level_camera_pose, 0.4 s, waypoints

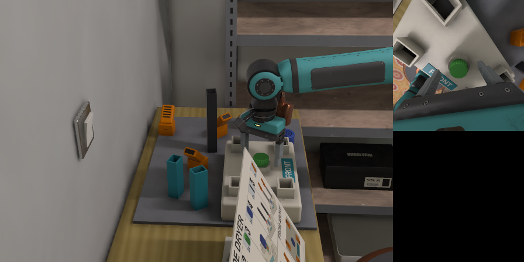R 155 763 1219, 1 100 1, -82 0 57, 87. Base. Camera 873, -1 49 87, 100 2 0
R539691555501600501418500557087 B500500500

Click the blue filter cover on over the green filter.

R556685588504600504431500572087
